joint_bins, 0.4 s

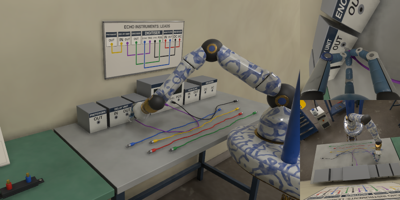R joints -23 55 21 91 66 -48 130, 670 294 918, 83 -7 -56, -56 3 -83, 3, tips 0 -6 141, 11 2 143, -11 3 144. Torso joints 567. Base. Camera -330 1025 1435, 72 -61 -33, -64 -77 2

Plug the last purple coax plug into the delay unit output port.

131 130 130 116 147 135 107 0 128 128 128 128 128 128 129 128 128 128 128 128 128
